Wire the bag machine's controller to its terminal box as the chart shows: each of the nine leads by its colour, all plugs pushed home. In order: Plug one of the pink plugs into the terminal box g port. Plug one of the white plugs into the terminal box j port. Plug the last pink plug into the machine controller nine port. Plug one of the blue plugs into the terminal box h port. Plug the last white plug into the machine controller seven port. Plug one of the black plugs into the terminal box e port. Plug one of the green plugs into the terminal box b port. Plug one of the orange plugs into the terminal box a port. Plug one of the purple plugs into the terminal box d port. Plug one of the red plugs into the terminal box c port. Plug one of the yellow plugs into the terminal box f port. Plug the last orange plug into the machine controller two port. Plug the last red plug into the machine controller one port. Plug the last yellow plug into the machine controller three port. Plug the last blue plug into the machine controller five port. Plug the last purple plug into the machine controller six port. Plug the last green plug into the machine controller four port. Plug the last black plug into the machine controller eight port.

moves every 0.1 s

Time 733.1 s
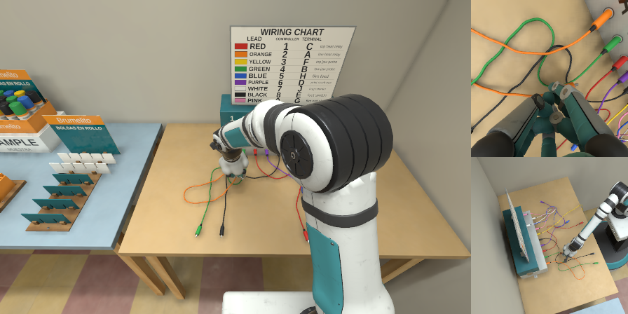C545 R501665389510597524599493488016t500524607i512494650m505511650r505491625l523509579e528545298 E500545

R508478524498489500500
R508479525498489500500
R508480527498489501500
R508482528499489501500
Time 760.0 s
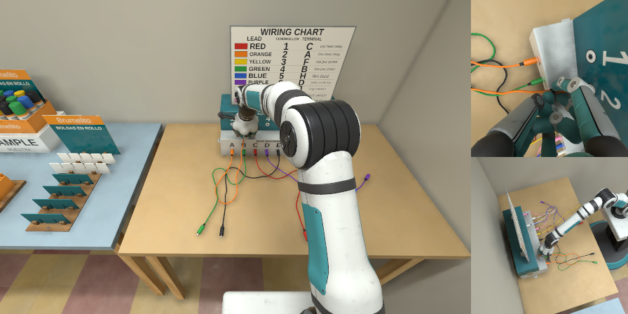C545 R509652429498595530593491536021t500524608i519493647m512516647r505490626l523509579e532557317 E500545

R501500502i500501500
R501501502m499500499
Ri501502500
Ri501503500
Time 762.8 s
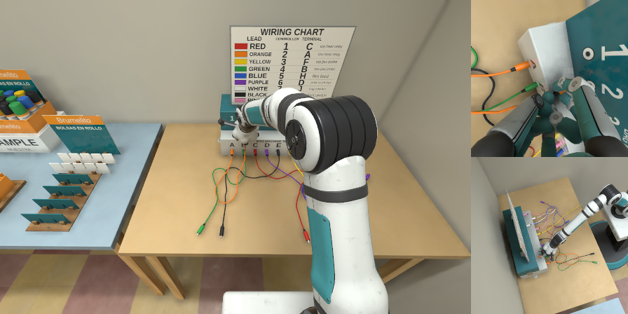C545 R509654429498586551594485530024t500524608i520494646m516518648r505490626l523509579e533551310 E500545

Ri497507498m497493496
R501498500
R501497500
hold
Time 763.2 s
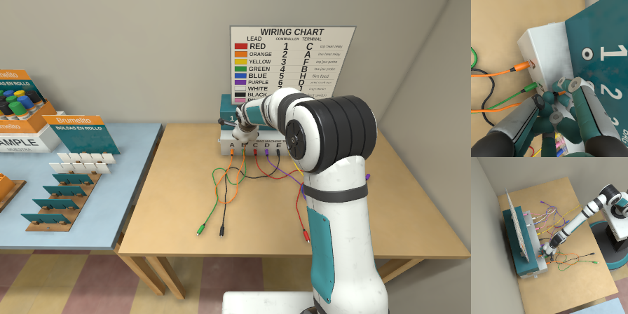C545 R509654429498586551594485530023t500524606i519495646m513519647r505490626l523509579e533551310 E500545

hold
hold
hold
Ri493501500m497494500
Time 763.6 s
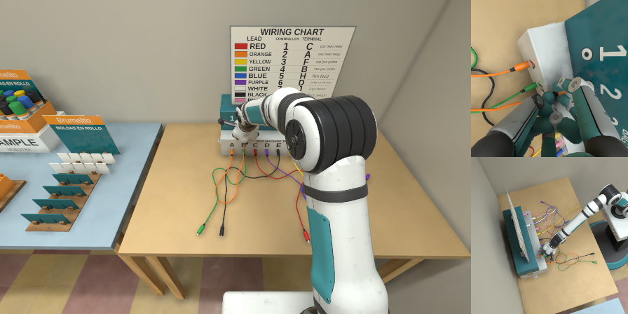C545 R509654429498586551594485530023t500524608i519495646m513519647r505490626l523509579e533551310 E500545

hold
hold
Ri496503499
Rm499495499
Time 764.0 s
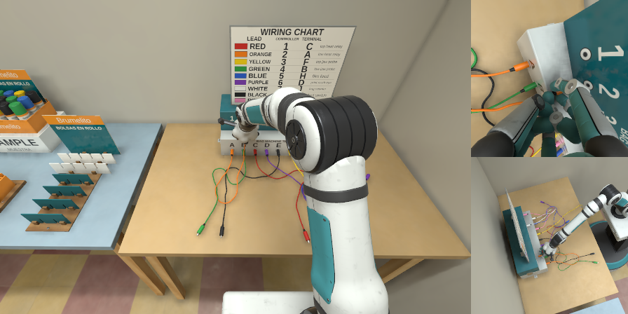C545 R509654429498586551594485530021t500524606i516493648m510517649r505490626l523509579e533551310 E500545

Ri496503499
hold
hold
hold
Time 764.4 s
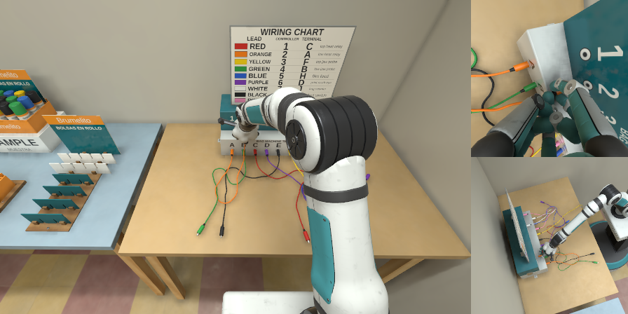C545 R509653430498586552594485530021t500524607i516493648m510517649r505490626l523509579e533551310 E500545

R501500499
R501498499
R501497499
R501496499
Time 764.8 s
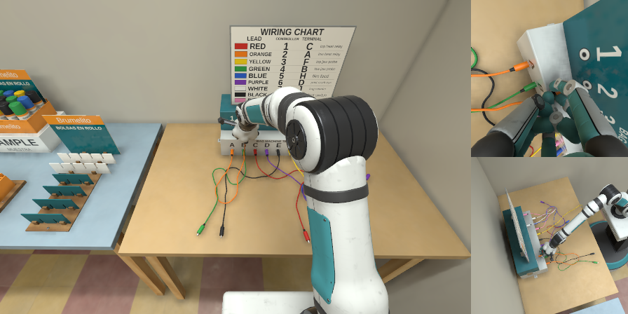C545 R509653429498586551594485530020t500524606i515492648m509517649r505490626l523509579e533551310 E500545

R501493499
R501492498
hold
R501498499
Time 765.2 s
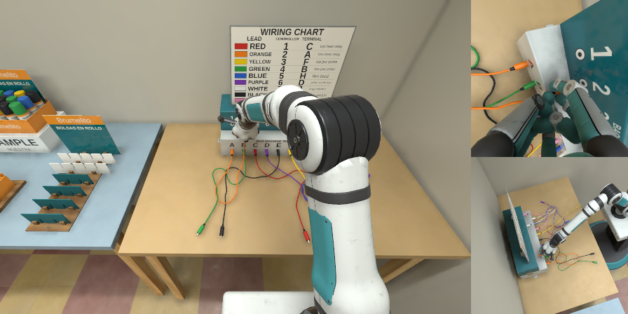C545 R509651429498586551594485530020t500524607i515492648m509517649r505490626l523509579e533550309 E500545

hold
hold
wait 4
R501498501495503500500
R500498503489506500500
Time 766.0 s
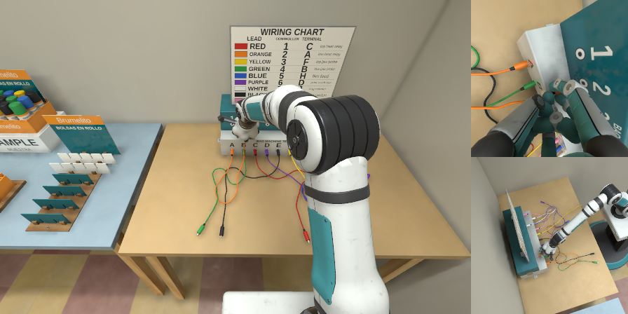C545 R509651430499587549595486529020t500525606i515492648m509517649r505490626l523509579e533551310 E500545

R499498503486507500500
R500499502487506500500
R501498501492504500500
hold
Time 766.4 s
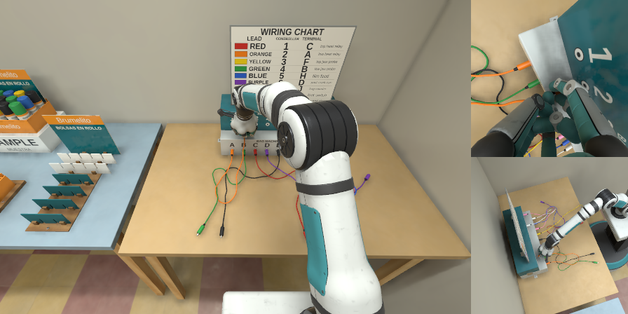C545 R509651430502595533597490523020t500524607i515492648m509517649r505490626l523509579e531557316 E500545

hold
hold
Ri495505499m497491498
Ri495507499m499492499
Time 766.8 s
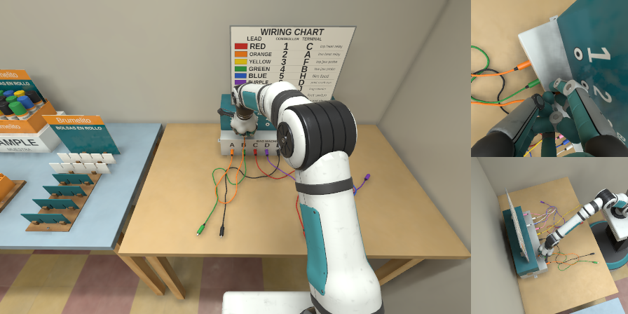C545 R509651430502595532597490522020t500524606i514492648m509516649r505490626l523509579e531557317 E500545

hold
Rt500503493m502494499
Ri497507498
Rm501493498
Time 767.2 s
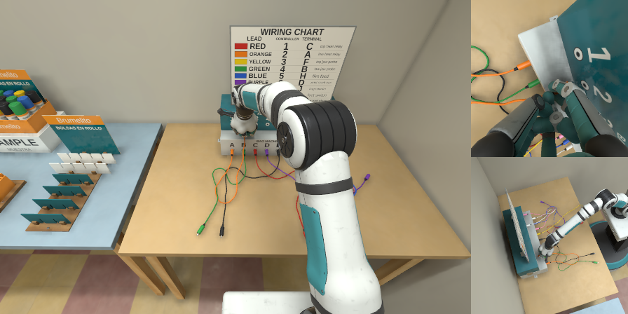C545 R509651430502595532597490522019t500524606i513492649m508516650r505490626l523509579e531557317 E500545

Rt500504494
hold
hold
R501494499498501500500
R501488500495502501500
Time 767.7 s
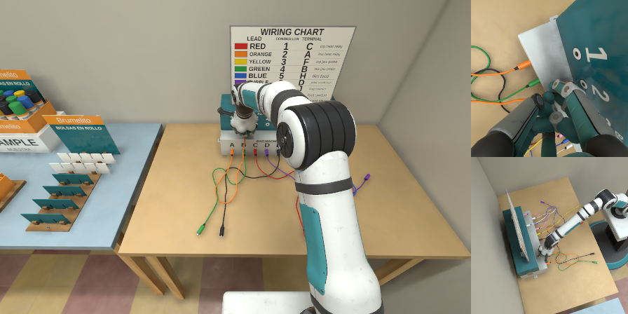C545 R509649430502595530597491522020t500524607i513493649m508516650r505490626l523509579e531557317 E500545

R500486500493503501500
R500487500493503501500
R501492500496502500500
hold
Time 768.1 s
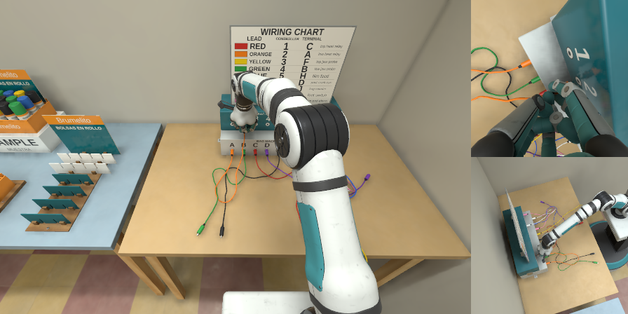C545 R509646431503597523598493519020t500525606i513493649m508516650r505490626l523509579e531560320 E500545

hold
hold
R501497501
R501496503
R501497502
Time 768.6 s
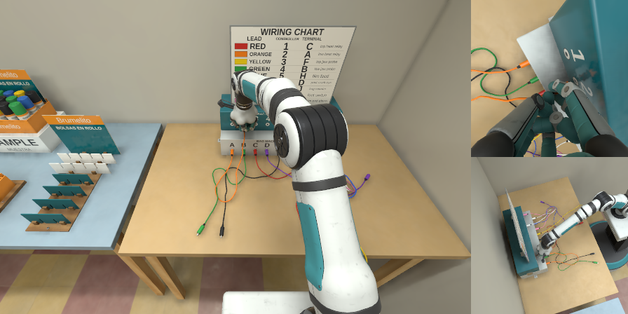C545 R509645432503597523598493519020t500524608i513493649m508516650r505490626l523509579e531561320 E500545

hold
hold
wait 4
R501499500
R501499501
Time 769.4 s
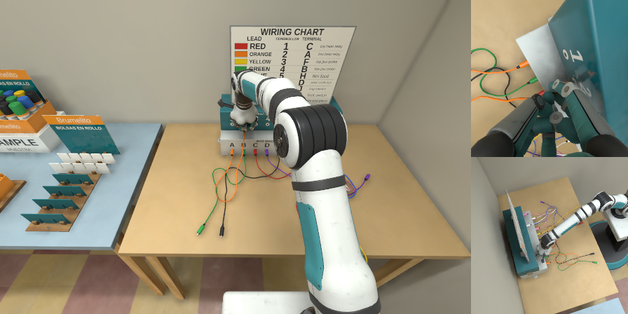C545 R509645432503597523598493519020t500525607i513493649m508516650r505490626l523509579e531561321 E500545

R501499502
hold
R501499500
hold
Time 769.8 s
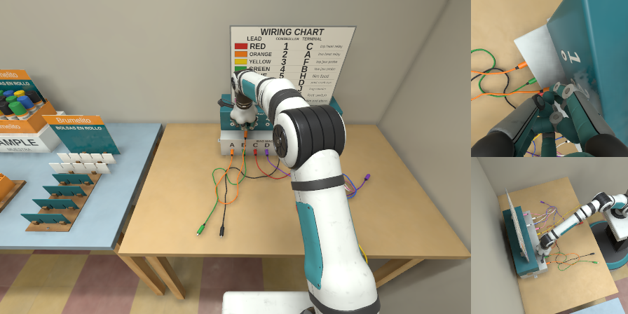C545 R509645433503597523598493519017t500525606i511498648m509511649r505490626l523509579e531562321 E500545

Rt500503493
Rt500503493
hold
Rt500504494
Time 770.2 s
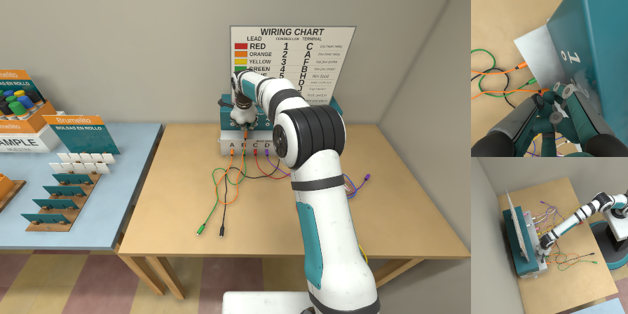C545 R509645433503597523598493519017t500524606i511498648m509511649r505490626l523509579e531562321 E500545

hold
hold
hold
Rt500503493
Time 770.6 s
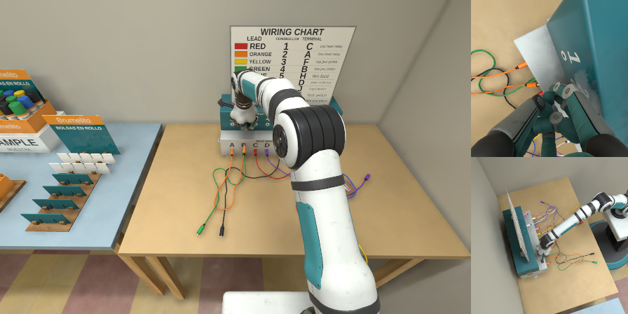C545 R509645433503597523598493519017t500525606i511498648m509511649r505491626l523509580e531562321 E500545

hold
hold
hold
Rt500504494
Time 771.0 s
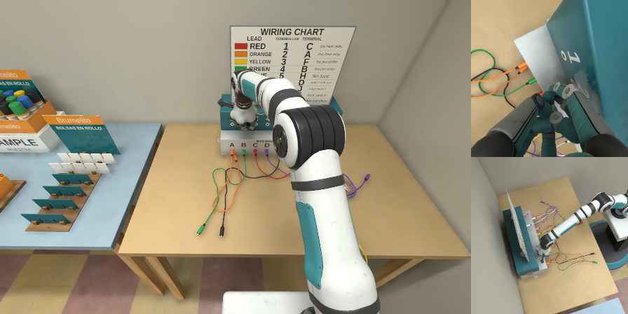C545 R509645433503597523598493519017t500524607i511498648m509511649r505490626l523509579e531562321 E500545

hold
Ri506497501m504506500
Rt500503493
hold
Ri506497500m504506500
